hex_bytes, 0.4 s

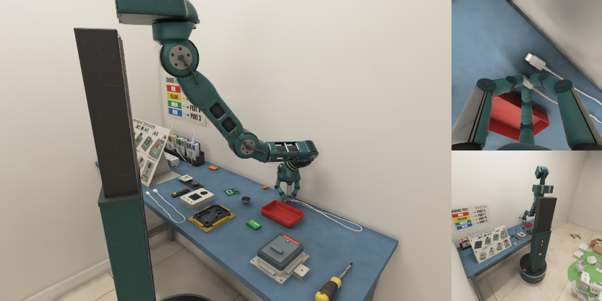R 262 554 957, 4 100 3, 80 -2 -61, 13, tips 0 -15 151, 12 7 153, -13 7 152. Base. Camera 1404, 0 33 94, 100 0 0

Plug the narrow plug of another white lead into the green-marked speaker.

8017FF7E3800800800FF3800800800800800800800800800800800800
